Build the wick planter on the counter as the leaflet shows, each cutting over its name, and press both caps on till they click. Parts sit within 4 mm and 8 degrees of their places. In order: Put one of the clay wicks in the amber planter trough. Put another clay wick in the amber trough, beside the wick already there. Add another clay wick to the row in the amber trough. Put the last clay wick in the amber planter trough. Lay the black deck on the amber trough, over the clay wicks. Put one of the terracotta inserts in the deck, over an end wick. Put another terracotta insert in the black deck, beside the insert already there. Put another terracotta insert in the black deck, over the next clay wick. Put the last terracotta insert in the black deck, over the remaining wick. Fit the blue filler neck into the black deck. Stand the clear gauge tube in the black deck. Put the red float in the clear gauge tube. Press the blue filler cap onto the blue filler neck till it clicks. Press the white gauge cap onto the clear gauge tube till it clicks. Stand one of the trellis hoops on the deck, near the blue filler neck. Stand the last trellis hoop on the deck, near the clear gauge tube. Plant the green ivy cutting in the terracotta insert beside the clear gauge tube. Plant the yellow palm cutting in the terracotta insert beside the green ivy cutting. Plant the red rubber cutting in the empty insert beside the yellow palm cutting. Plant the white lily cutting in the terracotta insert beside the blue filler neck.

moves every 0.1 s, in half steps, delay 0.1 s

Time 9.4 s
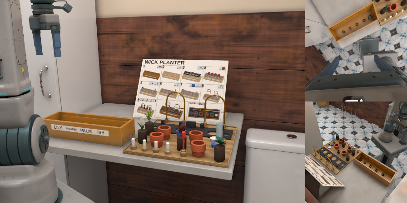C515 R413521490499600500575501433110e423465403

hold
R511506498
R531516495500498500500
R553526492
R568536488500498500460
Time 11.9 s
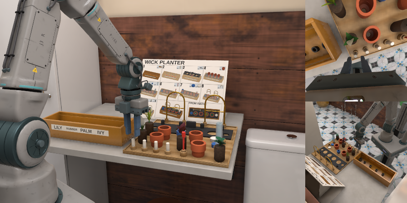C515 R482590480500600500581500442028e439472432

hold
R500502500
hold
hold
hold
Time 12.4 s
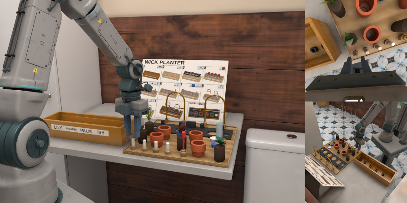C515 R482591480500600500581500441028e439473432

R499512502
R499524504500502503500e503510522
R499530504
R500528503
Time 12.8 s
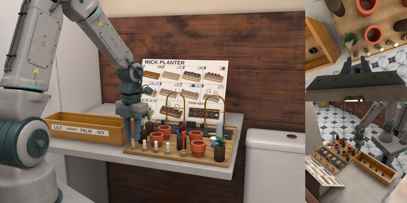C515 R482595481498600500581502441028e440474436

R500520500
R500512500
R500506500
R500502500
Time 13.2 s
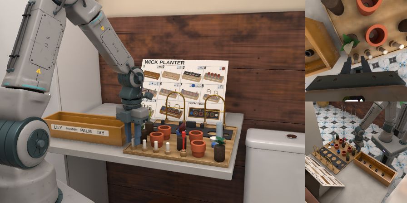C515 R482598481498600500581502441028e441475438

hold
R499500502500500500472
hold
R500500500
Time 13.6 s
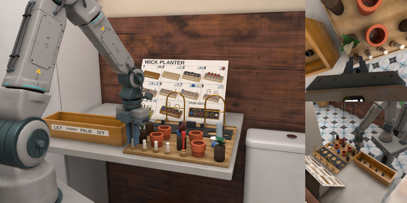C515 R482598481498600500581502441011e441475438

hold
hold
hold
R500482500
R497460500
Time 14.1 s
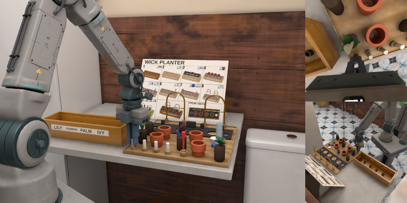C515 R482597481498600500581502441011e441475437

R489436504
R478424513
R457426528500498500500
R435436541500496500500
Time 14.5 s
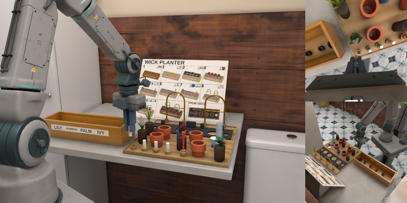C515 R479585483499600501581501441011e437472431

R419454552499496502500
R413470558499496502500
R409486560500496500500
R407494558500496500500
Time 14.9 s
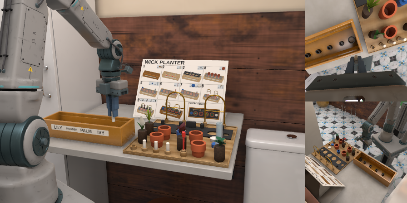C515 R460576495499600500583501444011e430470428

R406500557500496500500
R406506560500496500500
R406510560502496501500
R407512558502496501500
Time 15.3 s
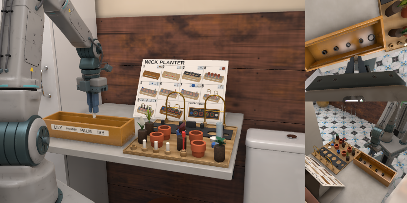C515 R440576507499600499584501446011e425472434

R407514558502494501500
R409520560
R410528558500496500500
R416534553500496500500
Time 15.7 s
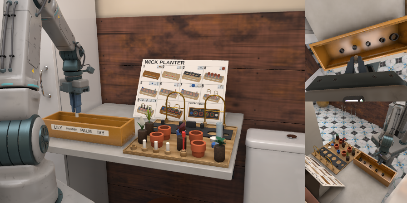C515 R421580519499600499586501449011e420477445

R436542540
R459548525
R482540511
R496526502
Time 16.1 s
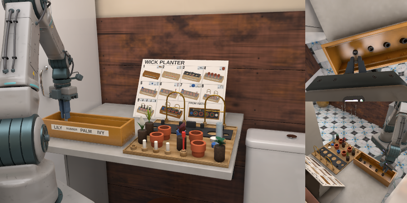C515 R411589525498600499586501450011e416482452

R501512498
R501506498
hold
hold
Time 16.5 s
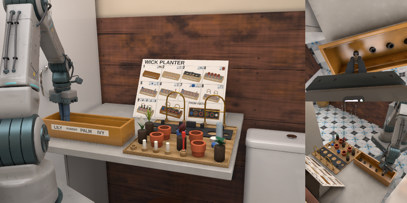C515 R411591525498600499586501449011e415483454

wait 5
R502508501501498498500e490502503
R502516501
R502522501
R502520501
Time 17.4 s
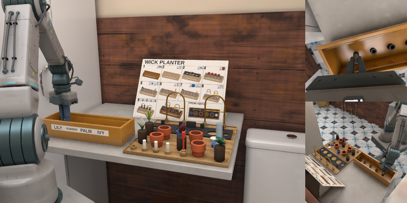C515 R411593526499600500587501450011e414483454

R500518500502500501500
R500516500
R501510498
hold
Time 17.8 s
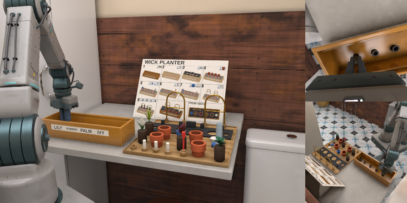C515 R411597526498600500587502450011e414485456

hold
R500502500500500500513
hold
hold
hold
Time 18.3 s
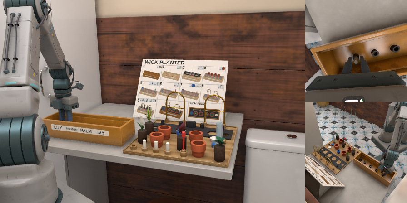C515 R411597526498600500587502450024e414485456

R501488498
R501468498
R514452491
R541446475
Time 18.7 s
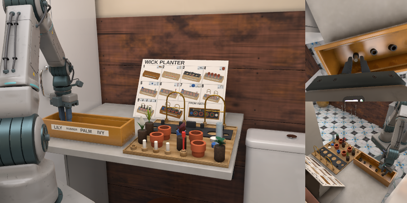C515 R412592525498600501587502450024e415482453

R567452460500500500504
R585464448
R591478443497498500500
R595486441
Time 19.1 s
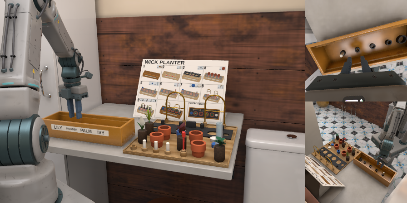C515 R428584515499600501587502451028e422476443

R597490442500498500500
R595490441500498500500
R595492441
R595494441498498499500
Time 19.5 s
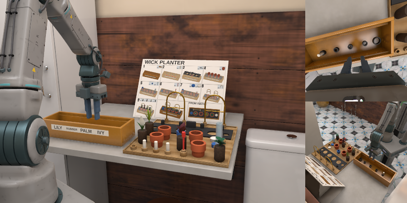C515 R446582505498600501588502452028e427473437

R595496441
R595498441500498500500
R595500441500498500500
R597502442498498499500
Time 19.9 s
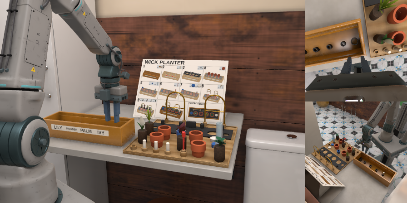C515 R468582491498600501588502453028e434471430

R594506443498498499500
R594512443
R581522450500498500500
R562534463e526512519
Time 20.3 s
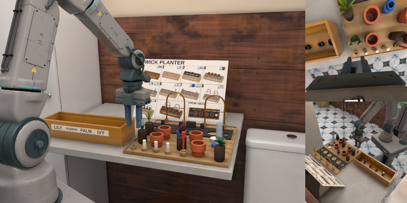C515 R487584480499600501589502455028e441472429

R535536479
R514530491
R502518497
R500510500
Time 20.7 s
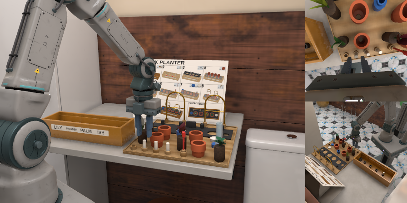C515 R492591477499600501589502455028e444474433

hold
R500502500
hold
hold
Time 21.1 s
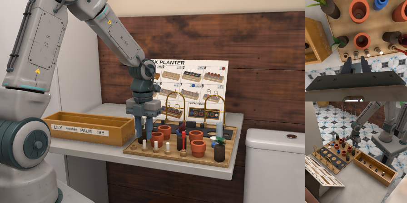C515 R492591477499600501589501455028e444474433

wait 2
R502512501
R502524501
R500528500500500497500
R498526499
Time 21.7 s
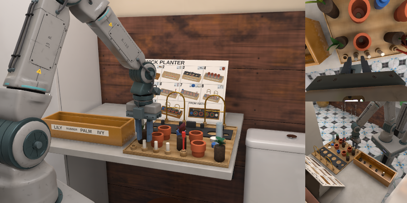C515 R492594478499600501589501455028e445475435

R498520499500500500500
R500512500
R502504501
hold
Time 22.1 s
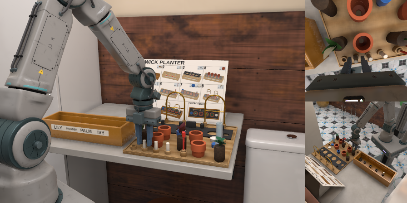C515 R492598478499600501589501455028e446476437

hold
R498500499500500500472
R498500499
hold
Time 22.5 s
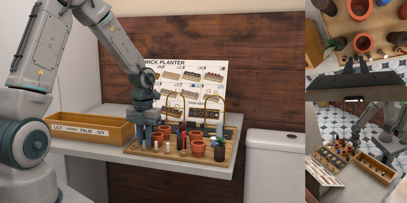C515 R492598477499600501589501455011e446476437

hold
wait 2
R500482500
R498460503
R486436509
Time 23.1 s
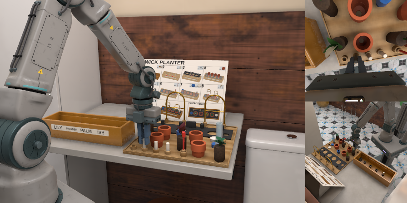C515 R492594478499600501589501455011e445475435

R469426519
R446432537
R425446551
R412466559
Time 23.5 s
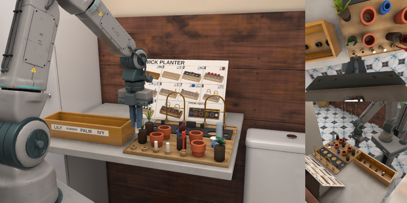C515 R481581484500600500589500455011e437471428

R407480563
R405490562
R404496563
R404502563
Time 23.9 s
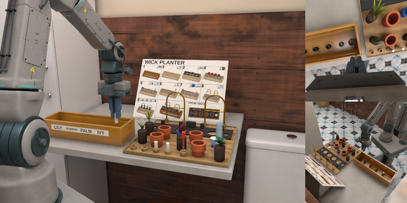C515 R462578497500600500589500455011e431471430

R405506564
R407508563
R405512562
R406520560
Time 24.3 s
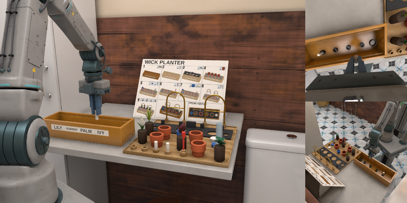C515 R442579510499600500589500455011e427474438

R412530559
R433540547
R455548531503500500500
R481540513
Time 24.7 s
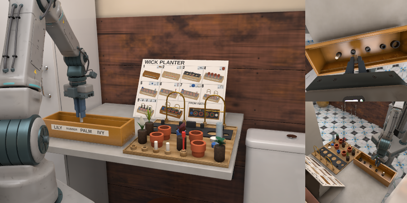C515 R427587520499600500589500455011e422479448

R493526502
R501514498
hold
R500502500
